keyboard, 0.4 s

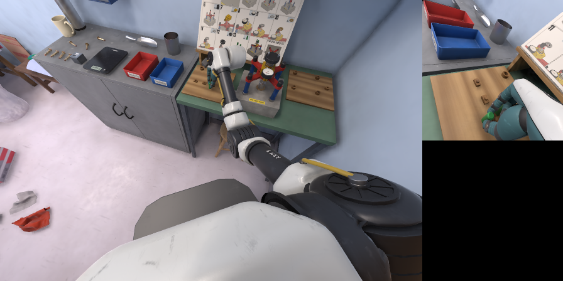R 6 527 600, -16 98 -6, -37 0 93, 2, tips 15 33 125, 16 58 126, 6 43 70, -10 40 62, -21 39 56. Base. Camera 1384, 2 89 46, 100 -2 0

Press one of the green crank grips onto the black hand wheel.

> d3 r28 s1 x2 middle 0 1 -2 ring 0 1 -2 little -1 1 -3
